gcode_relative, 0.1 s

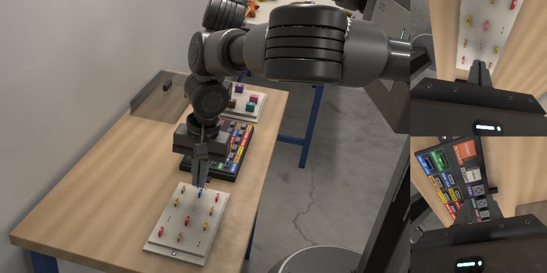R 526 -16 80, 1 0 -100, 96 -27 1, 38. L 536 221 75, 0 0 -100, 97 -26 0, 4. Camera 551 938 639, -2 -85 -53, -100 -1 7

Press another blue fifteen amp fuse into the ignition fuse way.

T1 G91 G1 X-7.1 Y-20.5 Z-0.1
T2 G91 G1 X-3.1 Y-11.2 Z1.2 A0.0 B0.0 C0.0 S0.0
